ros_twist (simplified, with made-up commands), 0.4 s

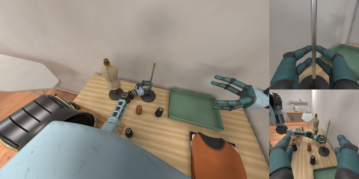R 461 -164 424, -7 97 -22, 100 8 3, 112, tips 19 -66 131, 19 66 131, -19 66 131, -19 -66 131. L 561 142 178, 88 -47 1, -47 -88 -1, 6, tips 19 10 131, 19 -12 131, -19 -12 131, -19 11 130. Base. Head 29 54. Camera 117 34 730, 51 28 -81, 48 -88 0

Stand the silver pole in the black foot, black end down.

right_twist: {linear: {x: 0.000, y: 0.000, z: 0.000}, angular: {x: 0.00, y: 0.00, z: 0.00}}
right_gripper: {position: 0.112}
right_thumb: {thumb_x: 0.000, thumb_y: 0.000, thumb_z: 0.000}
right_index: {index_x: 0.000, index_y: 0.000, index_z: 0.000}
right_middle: {middle_x: 0.000, middle_y: 0.000, middle_z: 0.000}
right_ring: {ring_x: 0.000, ring_y: 0.000, ring_z: 0.000}
left_twist: {linear: {x: 0.006, y: -0.003, z: -0.018}, angular: {x: 0.00, y: 0.00, z: 0.00}}
left_gripper: {position: 0.000}
left_thumb: {thumb_x: 0.000, thumb_y: 0.000, thumb_z: 0.000}
left_index: {index_x: 0.000, index_y: 0.000, index_z: 0.000}
left_middle: {middle_x: 0.000, middle_y: 0.000, middle_z: 0.000}
left_ring: {ring_x: 0.000, ring_y: 0.000, ring_z: 0.000}
cmd_vel: {linear: {x: 0.000, y: 0.000}, angular: {z: 0.000}}
head: {pan: 0.00, tilt: 0.00}
